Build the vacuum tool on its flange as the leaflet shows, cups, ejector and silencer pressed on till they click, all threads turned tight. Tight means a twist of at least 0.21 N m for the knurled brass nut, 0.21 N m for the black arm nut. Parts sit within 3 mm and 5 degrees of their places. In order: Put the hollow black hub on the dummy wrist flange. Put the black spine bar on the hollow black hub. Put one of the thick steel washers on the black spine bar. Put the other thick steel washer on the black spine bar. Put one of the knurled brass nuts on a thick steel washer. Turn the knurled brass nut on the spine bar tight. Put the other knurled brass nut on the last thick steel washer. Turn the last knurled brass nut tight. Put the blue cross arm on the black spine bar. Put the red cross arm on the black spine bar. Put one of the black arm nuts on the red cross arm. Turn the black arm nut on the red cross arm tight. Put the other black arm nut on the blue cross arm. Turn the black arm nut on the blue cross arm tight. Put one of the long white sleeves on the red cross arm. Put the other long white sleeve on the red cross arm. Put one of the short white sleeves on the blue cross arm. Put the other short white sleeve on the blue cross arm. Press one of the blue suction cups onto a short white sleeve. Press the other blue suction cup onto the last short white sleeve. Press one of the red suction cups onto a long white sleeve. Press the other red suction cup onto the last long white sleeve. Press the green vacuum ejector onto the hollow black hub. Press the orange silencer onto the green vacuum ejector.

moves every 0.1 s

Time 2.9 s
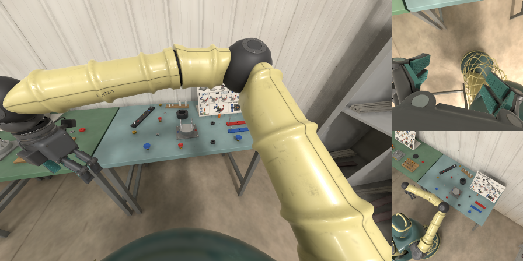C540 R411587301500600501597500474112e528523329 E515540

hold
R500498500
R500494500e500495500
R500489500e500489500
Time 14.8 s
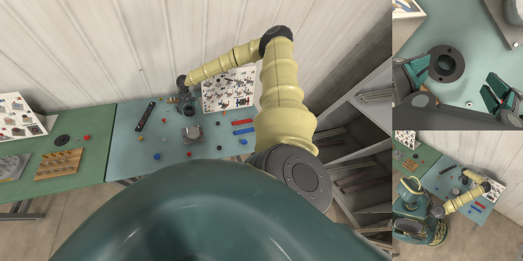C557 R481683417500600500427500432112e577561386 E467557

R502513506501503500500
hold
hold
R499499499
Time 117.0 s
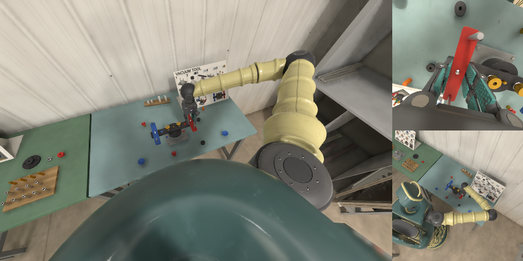C557 R489670380499600500407499462032e605577376 E467557

R500503499
R500500499
hold
hold
R499500500500500500514
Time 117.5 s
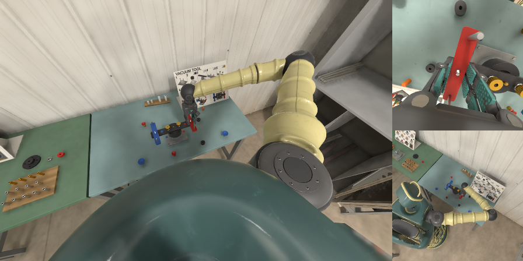C557 R490671380499600500407499462032e605578376 E467557

hold
hold
R500499499
R500496499
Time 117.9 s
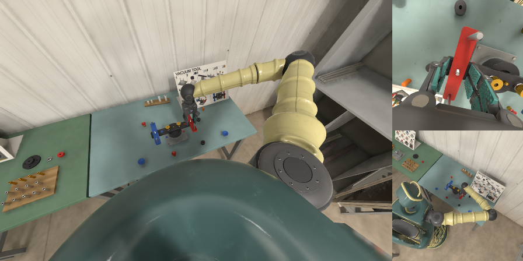C557 R489671380499600500407499462046e605578376 E467557

R500490500
R501480503500499500500
R505469508500498500500
R510461516500496500503
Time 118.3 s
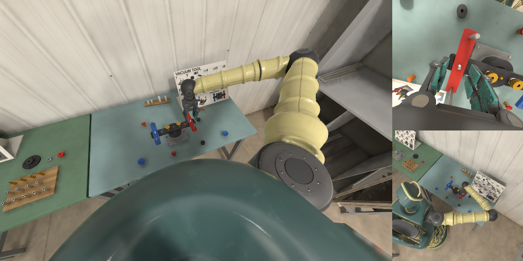C557 R490665381499600501408499461046e607574374 E467557

R516459525500494499500
R520471531500492499500e519494489
R521495532500492500500
R519522528500493500500
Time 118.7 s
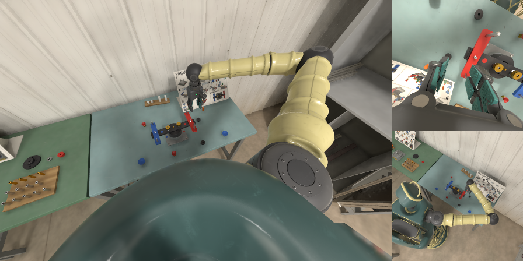C557 R497651392499600501412499453049e615572370 E467557

R514544520500495500500
R508555513500497499500
R504557507501498499500
R502551503501499500500e491516505
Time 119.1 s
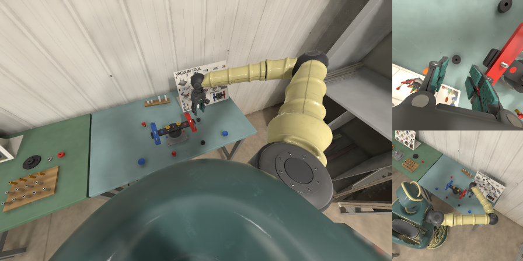C557 R503673400500600500415500447049e613576371 E467557

R502542500e494516503
R501531499
R500521499
R499511499
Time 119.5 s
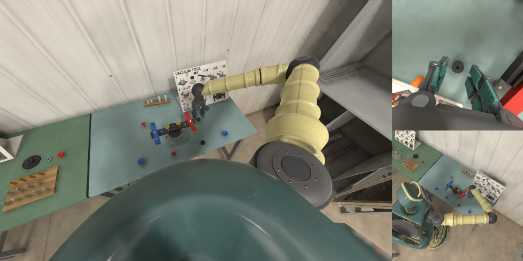C557 R503686401499600500416500446049e610581372 E467557

hold
R500500499
hold
hold
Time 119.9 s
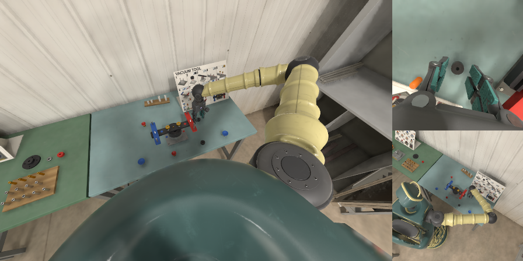C557 R503688401499600501416500447049e610581373 E467557

R499507500
R500514499
R500515499
R499510500500500500460
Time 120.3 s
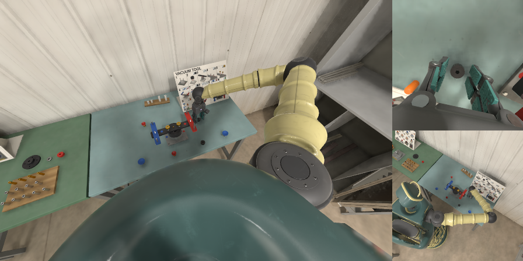C557 R504692401499600500415500447049e609583373 E467557

R499505500500500500460
R500501499500500500460
R500500499501500500490
R500500499501500500490
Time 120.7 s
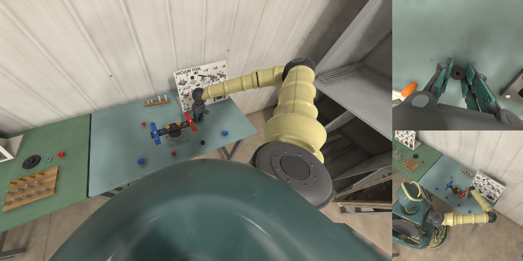C557 R503694401499600501415500447029e608583373 E467557

R500500500500500500490
hold
hold
R499500499
hold
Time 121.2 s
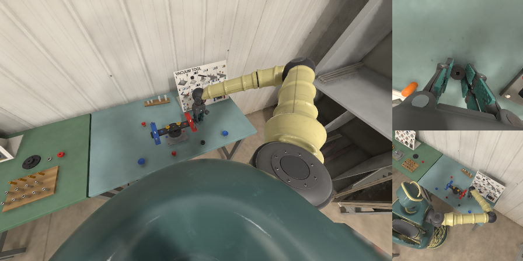C557 R503694401499600501415500447029e608583373 E467557

hold
hold
R500493500
R500484500500499500500
R499470499500498500500
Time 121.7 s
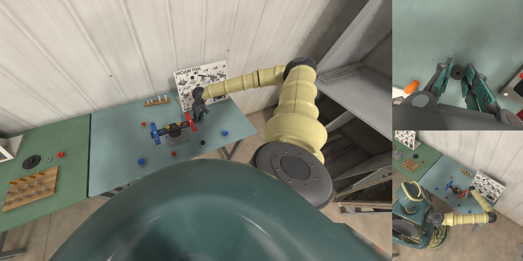C557 R504691401499600501416500446029e609582373 E467557

R498457498500495500500
R497447496500488500500e512487493
R496442495500481500500
R494445492499471499500
